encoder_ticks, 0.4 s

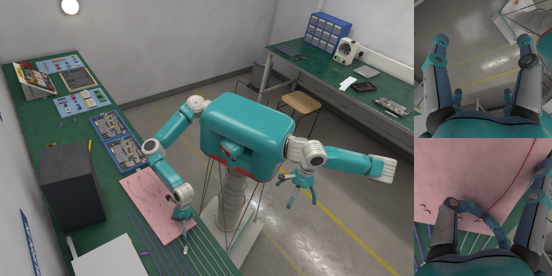R joints 67 23 -64 87 -112 93 118, 453 -55 10, 0 -1 -100, -69 73 -1, 6, tips 0 -11 109, 93 0 111, 0 9 109, -91 0 113. L joints 116 102 -75 130 -51 103 -33, 271 341 339, 0 0 -100, 0 -100 0, 126, tips 0 73 123, 73 0 123, 0 -73 123, -73 0 123. Torso joints 405. Base. Camera 1032 364 1181, -65 -37 -67, -55 84 7
2814,2315,1315,3034,773,3107,3395,6,0,-11,109,93,0,111,0,9,109,-91,0,113,3363,3207,1198,3522,1471,3223,1668,126,0,73,123,73,0,123,0,-73,123,-73,0,123,405,0,0,2048

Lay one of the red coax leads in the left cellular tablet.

2820,2318,1321,3040,780,3115,3397,1,0,-8,109,84,0,118,0,7,108,-85,0,117,3363,3207,1198,3522,1471,3223,1668,126,0,73,123,73,0,123,0,-73,123,-73,0,123,405,0,0,2048
